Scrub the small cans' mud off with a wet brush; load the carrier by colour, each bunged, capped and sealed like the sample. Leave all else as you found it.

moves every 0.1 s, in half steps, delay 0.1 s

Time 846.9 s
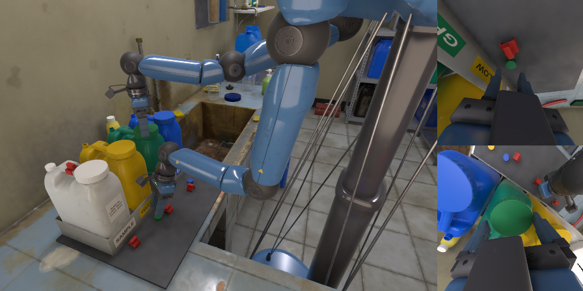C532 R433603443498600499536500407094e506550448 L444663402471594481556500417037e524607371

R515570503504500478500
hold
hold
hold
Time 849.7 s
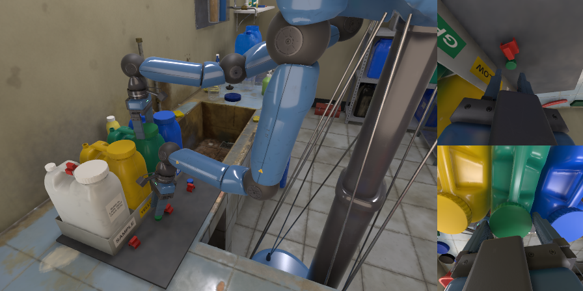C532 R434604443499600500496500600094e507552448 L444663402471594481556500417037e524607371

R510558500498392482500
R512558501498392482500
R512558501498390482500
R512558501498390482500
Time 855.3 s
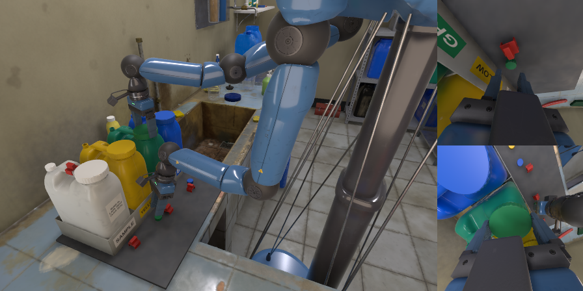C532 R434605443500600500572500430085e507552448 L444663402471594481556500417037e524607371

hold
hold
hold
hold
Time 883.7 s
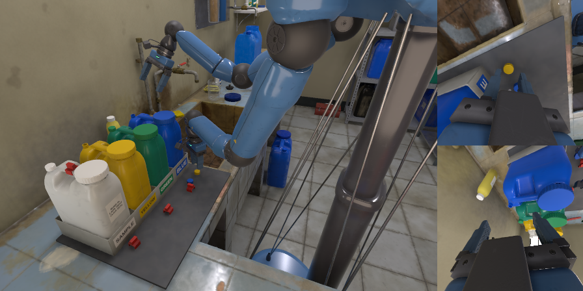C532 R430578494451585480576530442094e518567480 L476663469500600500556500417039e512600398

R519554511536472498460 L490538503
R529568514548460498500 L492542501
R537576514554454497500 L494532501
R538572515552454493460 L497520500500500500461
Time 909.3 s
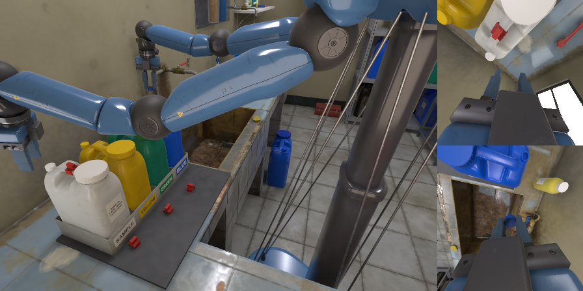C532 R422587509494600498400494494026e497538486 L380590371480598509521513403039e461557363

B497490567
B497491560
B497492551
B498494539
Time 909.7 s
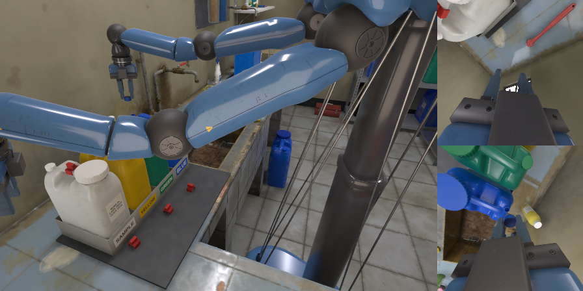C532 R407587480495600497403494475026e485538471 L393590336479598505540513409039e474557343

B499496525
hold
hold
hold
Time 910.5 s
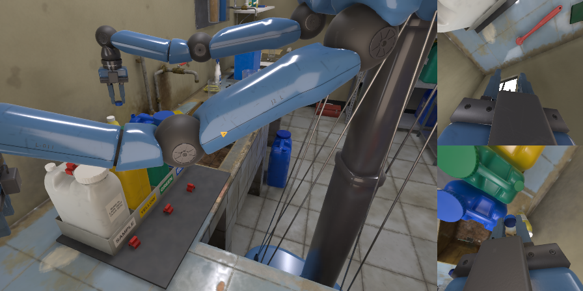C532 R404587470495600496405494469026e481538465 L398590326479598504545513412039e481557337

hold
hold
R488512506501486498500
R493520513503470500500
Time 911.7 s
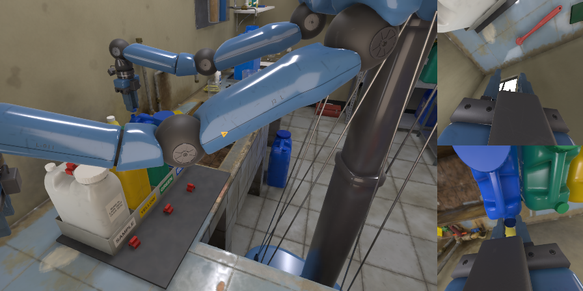C532 R412599482500600500463500407026e486551470 L398590326479598504545513412039e481557337

hold
hold
hold
hold
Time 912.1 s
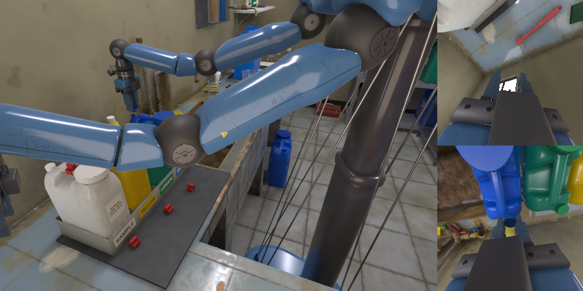C532 R412599482500600500464500407026e486552470 L398590326479598504545513412039e481557337

R488504499
R488502499
hold
hold
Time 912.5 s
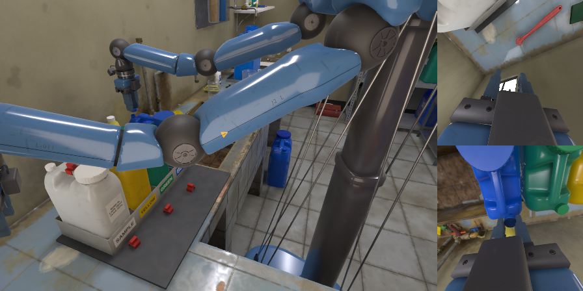C532 R412599482500600500464500407026e486552470 L398590326479598504545513412039e481557337

hold
R486508499
R482514502
R479520502
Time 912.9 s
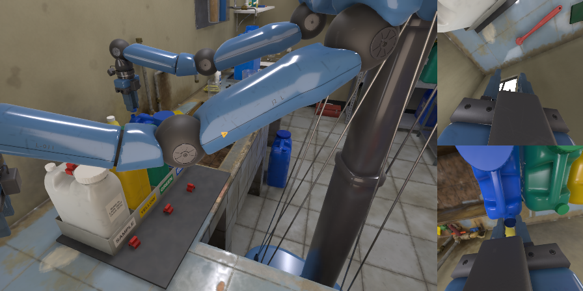C532 R411599482500600500464500407026e486551470 L398590326479598504545513412039e481557337

R478524504502500501500
R478526504
R482524502
R483518500
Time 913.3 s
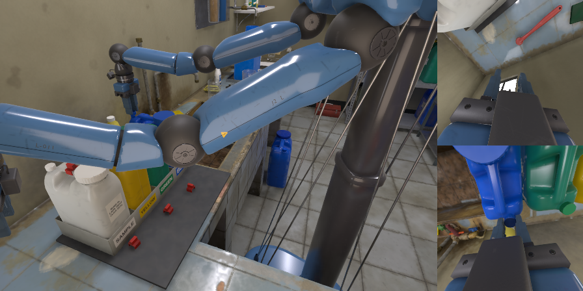C532 R410603483500600500464500407026e485549471 L398590326479598504545513412039e481557337

R484514498500506500500 L490508497501498498488
R486510499500534500500 L494512501503486500500
R486508499500564500500 L498520506504472498500
R486506499500590500500 L506530516508448499500
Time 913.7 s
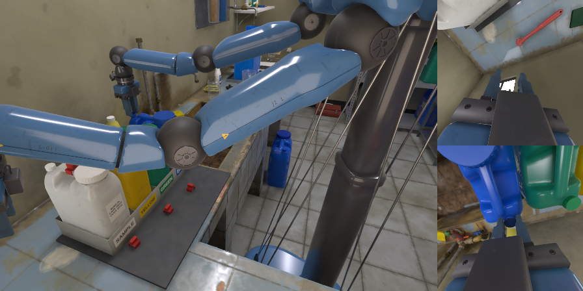C532 R410605483500600500448500415026e485548471 L399592327479598503552514416039e481559337

R484506498500604500500 L514540525510428500500
R484506498500610500500 L521548530513416499500
R486506499499612502500 L521548530514412501500
R484506501499612502500 L521548530515410503500
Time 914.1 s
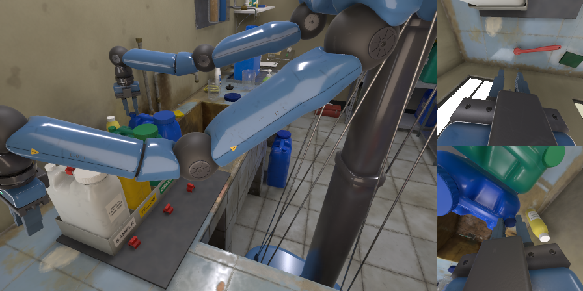C532 R410605483500600501403500477026e485548471 L404599333478597500588520458027e487569341

R483506500499612502500 L522548531515408506500
R484506498499614502500 L521548532517410507500
R484506498500614503500 L522548531519410508500
R484506501502612501500 L522548531519410508500
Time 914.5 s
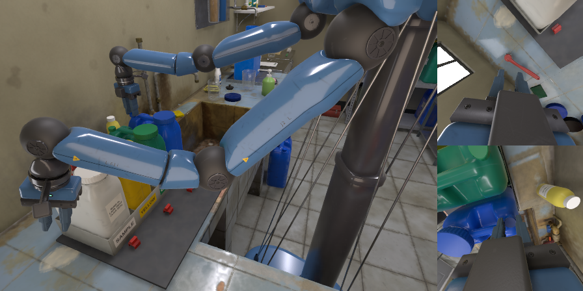C532 R410605483500600500419500558026e485548471 L411609340474596495593526526027e495581347

R484506501500612500500 L522548531519410511500
R484506501502612501500 L524548532521412512500
R484506501502612501500 L523550534521412512500
R484506501500612500500 L523550534522412514500
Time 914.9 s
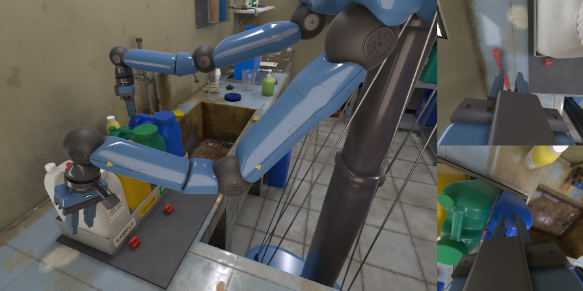C532 R410605483499600500490500600026e485548471 L418618347470595491552524582027e505590352

R484506501500612500500 L524550535523412516500
R484506501500612500500 L524552535524412518500
R486506499500612500500 L523552536525414520500
R486506499499614502500 L524554539525414520500
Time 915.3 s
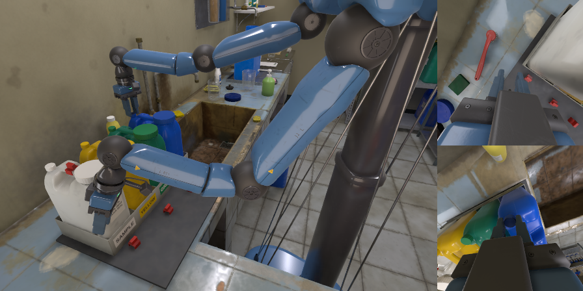C532 R410605483500600500569500573026e485548471 L424628355466593486486510599027e516597357

R486506499499612502500 L524560542526416521500
R486506499499612502500 L522566545526418521500
R484506498499612502500 L518576547525420520500
R484506498499612502500 L507586549519434518500
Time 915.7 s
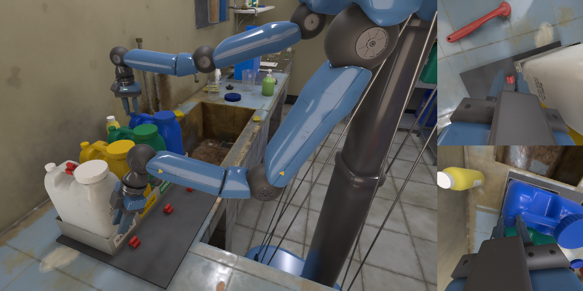C532 R410605483500600500600500496026e485549471 L430641365461590480431486571027e527602361

R484508498499612502500 L499590546514452515500
R483508500499612502500 L494574533509470509500
R484508501500612500500 L493552520504486505500
R486506499500598500500 L493528510
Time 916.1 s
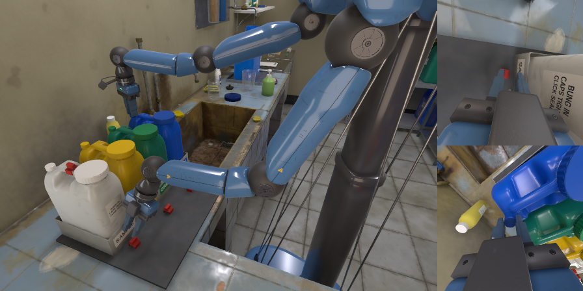C532 R410606483499600500563500422026e485549471 L431657374460588475414473543027e528602365

R486506499502580501500
R486506499500546500500
R486506499501518498513
hold
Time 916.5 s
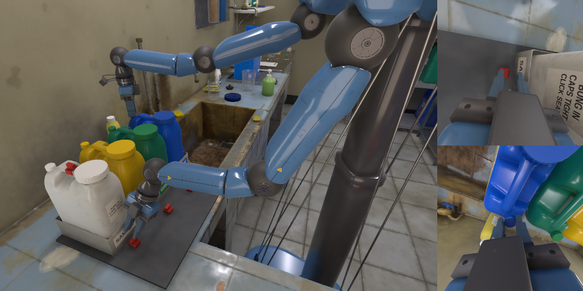C532 R410606483499600500519500402026e485549471 L431659375459588475414472543027e528602365

hold
hold
hold
hold
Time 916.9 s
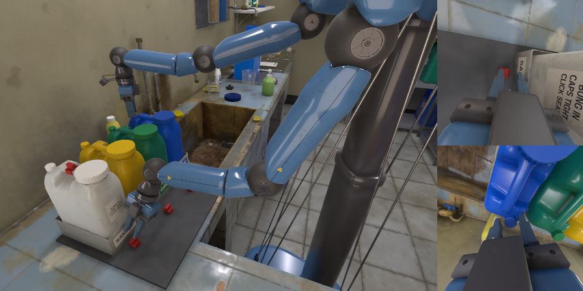C532 R410606483500600501519501402039e485549471 L431659375459588475414472543027e528602365

hold
hold
hold
hold
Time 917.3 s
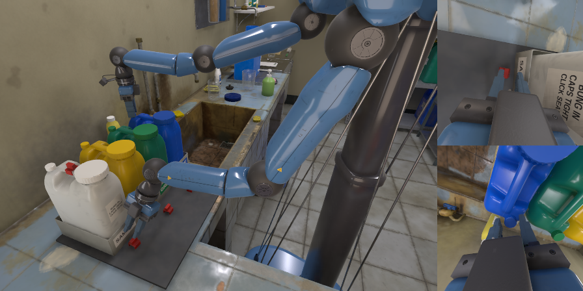C532 R410606483500600501519501402039e485549471 L431659375459588475414472543027e528602365

L496508499
hold
hold
hold
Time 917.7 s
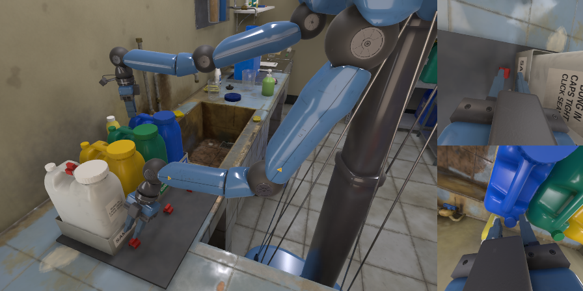C532 R410606483500600501519501402039e485548471 L431659375459588475414472543027e528602365

R484506498498466499500
R483506500498428499500
R483504500500406500500
R484506498501392498500
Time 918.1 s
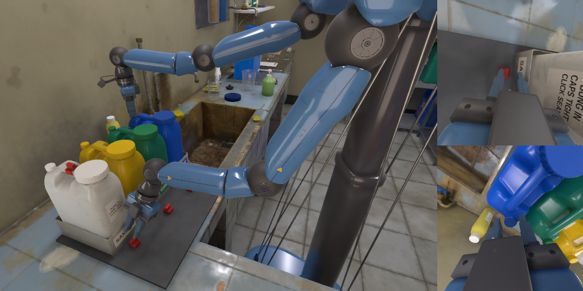C532 R409606483500600500552500415039e485548471 L431659375459588475414472543027e528602365

R486506499501386498500
R486506499500386500500
R486506499500386500500
R486506499501384498500
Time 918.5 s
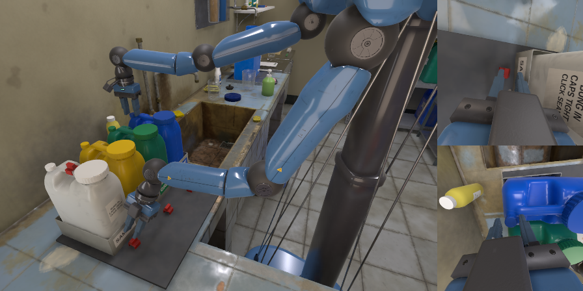C532 R409606483499600500599501483039e485548471 L431659375459588475414472543027e528602365

R484506498501384498500
R484506498501386498500
R484506498500384500500
R486506499500384500500
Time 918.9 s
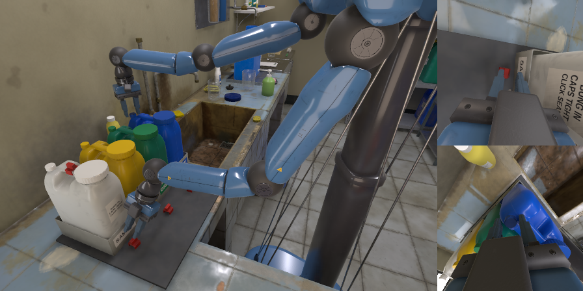C532 R409606483499600501575500566039e484547471 L431659375459588475414472543027e528602365

R486506499501386498500
R486504499501386498500
R484504498501384498500
R486506499501384498500
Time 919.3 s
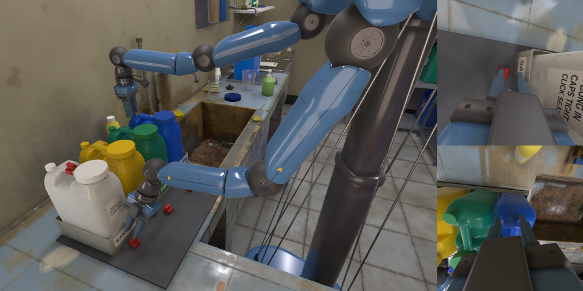C532 R409605483499600500497500600039e485548471 L431659375459588475414472543027e528602365

R484506498501386498500
R486508499501386498500
R486506499498384499500
R486506499498386499500
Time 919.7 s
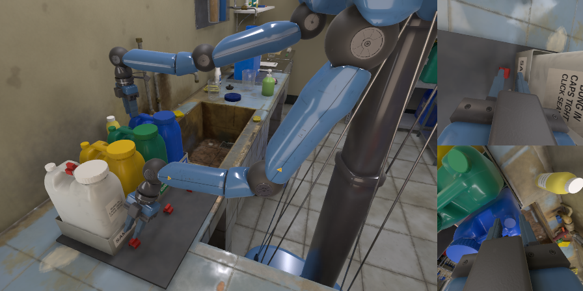C532 R409606483500600501421499562039e485548471 L431659375459588475414472543027e528602365

R484504498501400498500
R484506498503418500500
R484506498500454500500 L494506498
R486506499500484500461
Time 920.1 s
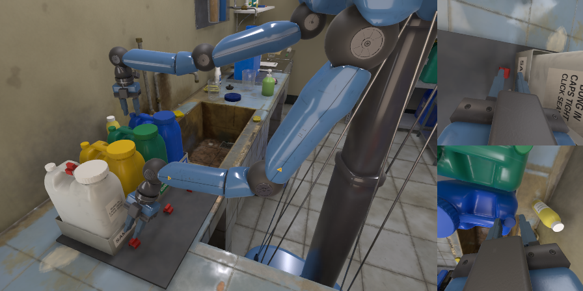C532 R409606483500600501400500498039e484547471 L431659375459588475414472543027e528602365

hold
hold
hold
hold
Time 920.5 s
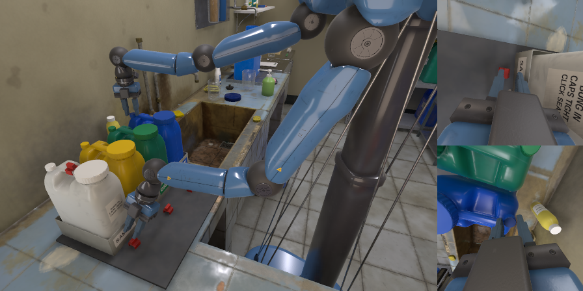C532 R409606483500600501400500495026e485548471 L431659375459588475414472543027e528602365

L496506499
R484506498498506499500
R483506500498534499500
R483506500500568500500
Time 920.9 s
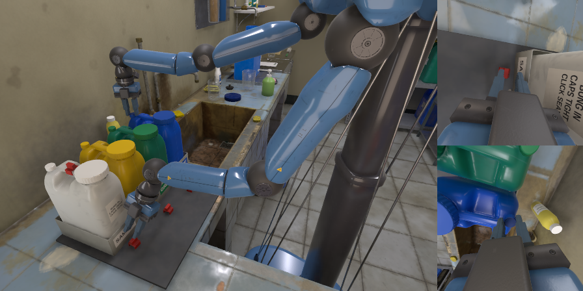C532 R409606483500600500400500500026e485548471 L431659375459588475414472543027e528602365

R484506498500594500500
R484506498500608500500
R483506500500614500500
R483506500500616500500
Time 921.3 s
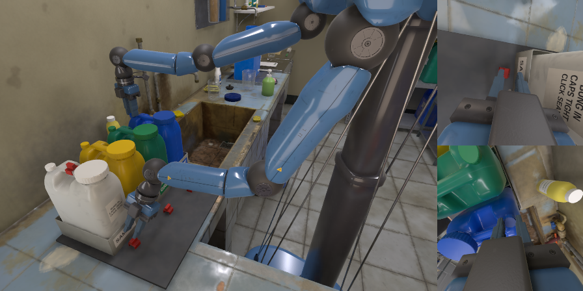C532 R410606483500600500425500567026e485548471 L431659375459588475414472543027e528602365

R483506500500616500500
R483506500500616500500
R483506500500616500500
R483506500500616500500
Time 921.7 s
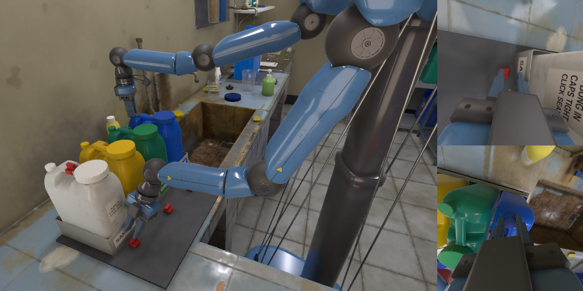C532 R410606483500600500504500600026e484547471 L431659375459588475414472543027e528602365

R483506500500616500500
R483506500500616500500
R483506500502616501500
R483506500502616501500
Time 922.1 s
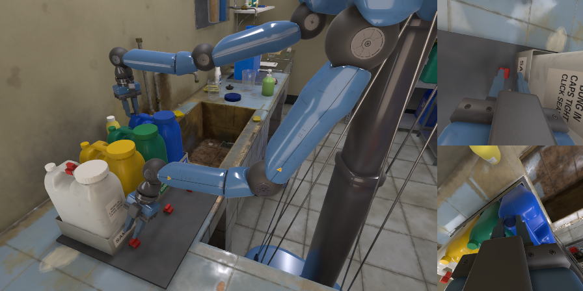C532 R409606483500600500579500561026e484547471 L431659375459588475414472543027e528602365

R483506500500616500500
R483506500500616500500
R483506500499616502500
R483506500499616502500
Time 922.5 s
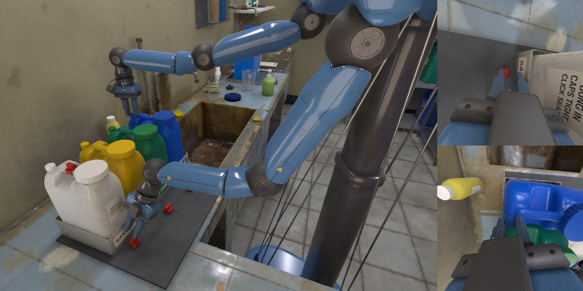C532 R409606483500600500598500478026e484547471 L431659375459588475414472543027e528602365

R483506500500616500500
R483506500500614500500
R483506500500604500500
R483506500500588500500
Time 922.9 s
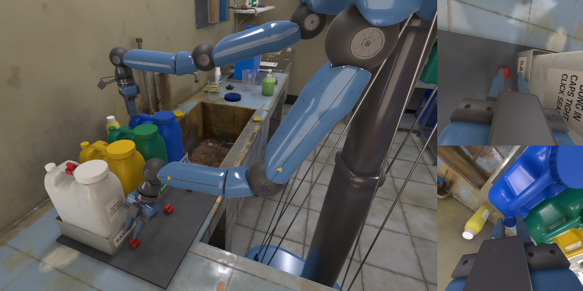C532 R409606483500600500549500413027e484547471 L431659375459588475414472543027e528602365

R483506500500552500500
hold
R486506499501506498500
hold
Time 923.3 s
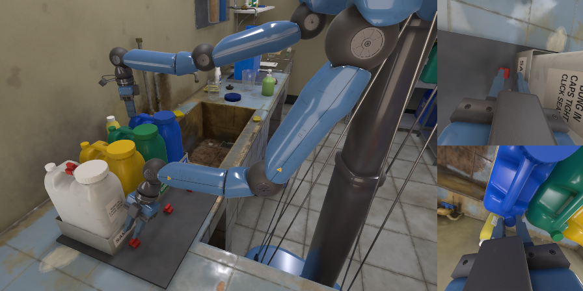C532 R409606483500600500521500402026e484547471 L431659375459588475414472543027e528602365

hold
R486506499500504500514
hold
hold
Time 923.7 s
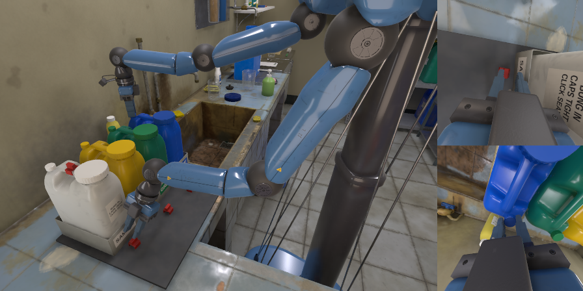C532 R409606483499600500520500402026e485547471 L431659375459588475414472543027e528602365

hold
hold
hold
hold
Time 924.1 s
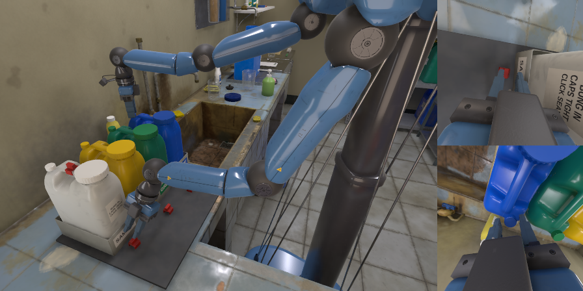C532 R409606483500600500519500402040e485548471 L431659375459588475414472543027e528602365

hold
R484494498 L496518499
R486480499 L494530498500498500500
R488462496499496502500 L494538498
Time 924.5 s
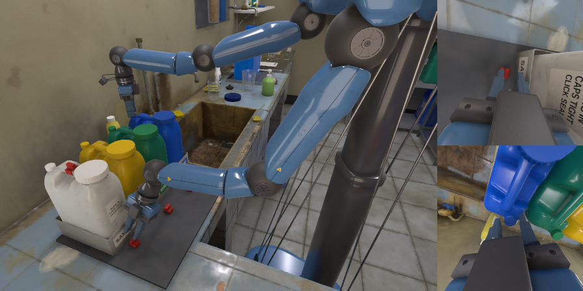C532 R409604483500600500519500402040e485548471 L431661375459588475414472543027e528602365

R491450489496492505488 L494542498
R501452478492482514500 L496534499
R512464467488470523500 L496520499498500499473
R525482459488456531500
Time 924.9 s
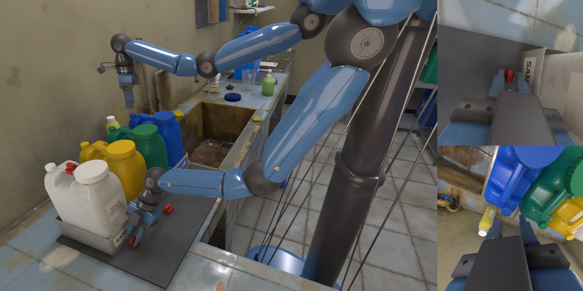C532 R411593480491600495529498404040e487554471 L430668375459588474414472542027e526601366

R536494450489448536500 L496510499501500498500
R552504441490438537500
R568510436495430538500
R581516435502428538500
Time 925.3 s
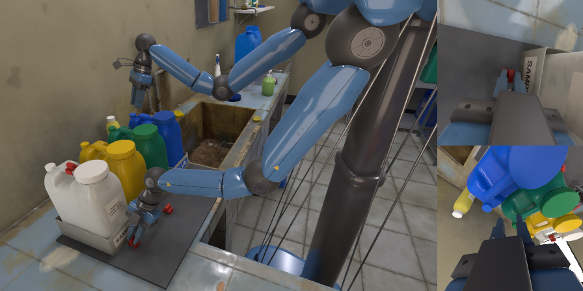C532 R422591469469593480566505425028e501576470 L430667375460588474413473542013e526601366

R590522437507428535500
R592534443515426531500
R592548451522430528500
R585566458528436520500 L496502499
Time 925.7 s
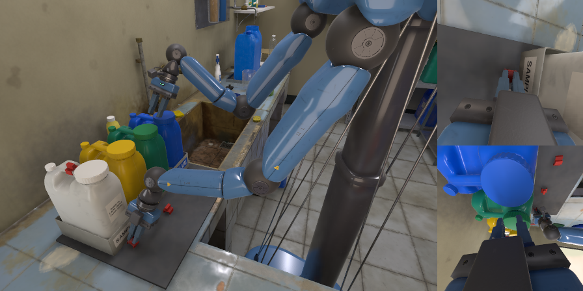C532 R443596457460586468590531471028e521594467 L430667375460588474413473542011e526601366

R575582465534442515500 L497490498
R561596470538448512500 L498464499
R549606473542454510500 L503440500
R539612476544456507500 L510416503497502498500
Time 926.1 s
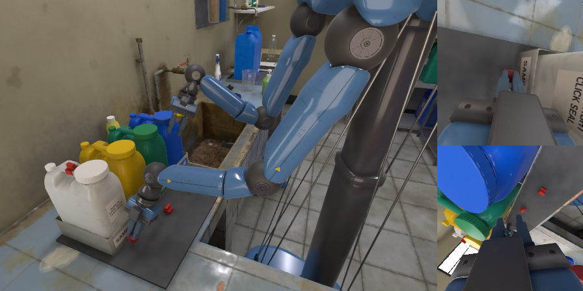C532 R459614450462589475588543520028e543604463 L431661375460588474413473542011e527602365

R532616479548456505500 L515400506494508495500
R526618481551452505500 L513392512490514493500
R521618481552448503500 L507390517488520489500
R518612481553446499500 L500390524487526488500
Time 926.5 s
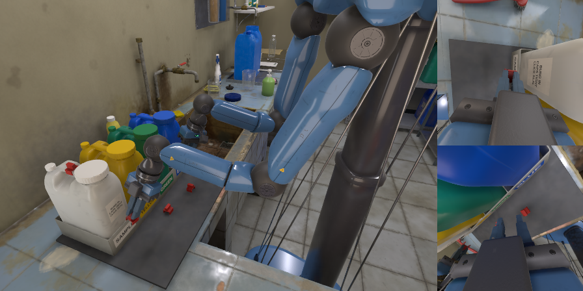C532 R467638445463593496571531563028e557607462 L435638377460588473416478550011e530603366

R517604483552448496500 L493390530487530488500
R511580485540458496500 L485390534487534488500
R506552492525472496500 L478394538487538491500
R501528496512488497500 L465400546489544495500
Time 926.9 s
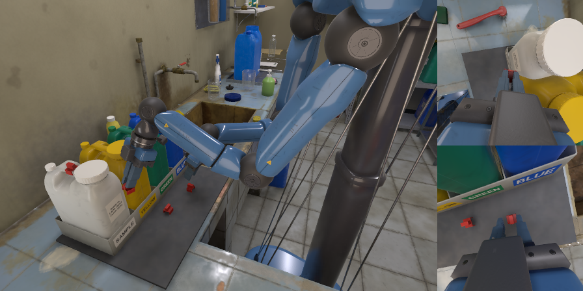C532 R471657442463592515544503590028e561607461 L434612384461588474430490571011e522599370

R498512496503496500500 L453408552490548497500
L435424559493556500500
L419444568494562501500
L412470575494568501500
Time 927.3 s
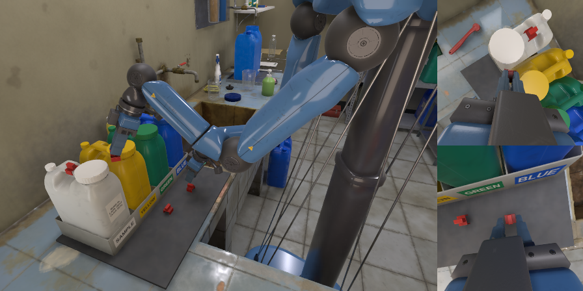C532 R471659442463591517540500592028e561607461 L423593397454587484462497593011e509591376

L412496582497574498500
L422520582497576493500
L436534575497572488500
L456536557497558488500
